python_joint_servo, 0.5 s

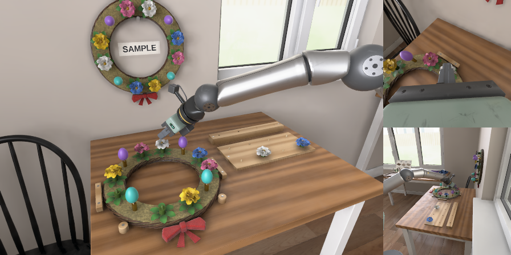R joints 1 60 20 54 -45 26 -144, 886 90 88, 72 0 -69, -1 -100 -1, 0. Torso joints 410. Base. Camera 483 645 454, 42 -79 -45, -88 -47 0
arm.servo_j([0.022, 1.047, 0.351, 0.940, -0.792, 0.457, -2.505])
arm.gripper.move(0.000)
torso.move(0.410)
base.move(0.000, 0.000, 0.000)

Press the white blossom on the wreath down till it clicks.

arm.servo_j([0.013, 1.068, 0.329, 0.948, -0.804, 0.427, -2.479])
